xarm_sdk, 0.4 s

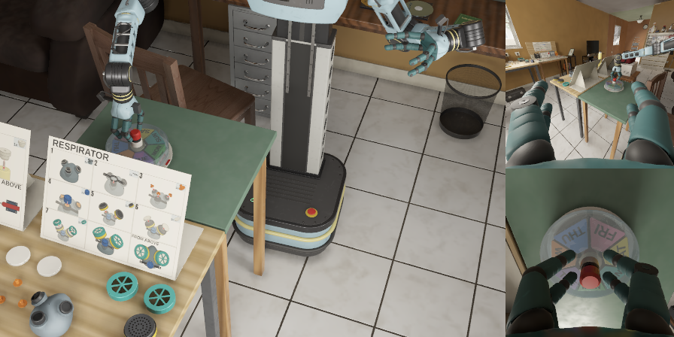R 495 -414 101, 0 0 -100, -99 12 0, 38, tips 19 -27 131, 19 27 131, -19 28 131, -19 -27 131. L 290 349 396, 58 -81 -7, -81 -58 -2, 112, tips 19 66 131, 19 -66 131, -19 -66 131, -19 66 131. Base. Camera 1819 370 1451, -67 -20 -71, -28 96 0
right.set_servo_cartesian([494.9, -413.7, 100.7, -179.9, -0.2, -96.7])
right.set_gripper_position(286)
right.move_thumb(18.5, -27.0, 130.9)
right.move_index(18.6, 26.8, 131.1)
right.move_middle(-18.6, 27.6, 130.6)
right.move_ring(-18.6, -27.4, 130.9)
left.set_servo_cartesian([289.7, 349.4, 396.4, -163.1, -85.8, -71.3])
left.set_gripper_position(850)
left.move_thumb(18.6, 66.1, 131.0)
left.move_index(18.6, -66.2, 131.0)
left.move_middle(-18.6, -66.2, 131.0)
left.move_ring(-18.6, 66.2, 131.0)
base.move(0.0, 0.0, 0.0)

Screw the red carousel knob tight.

right.set_servo_cartesian([492.8, -412.6, 100.9, -179.9, -0.2, -103.8])
right.set_gripper_position(96)
right.move_thumb(18.5, -15.0, 130.9)
right.move_index(18.6, 13.7, 131.2)
right.move_middle(-18.6, 15.6, 130.6)
right.move_ring(-18.6, -14.3, 131.0)
left.set_servo_cartesian([289.6, 349.6, 396.4, -162.5, -85.8, -71.9])
base.move(0.0, -0.1, 0.0)
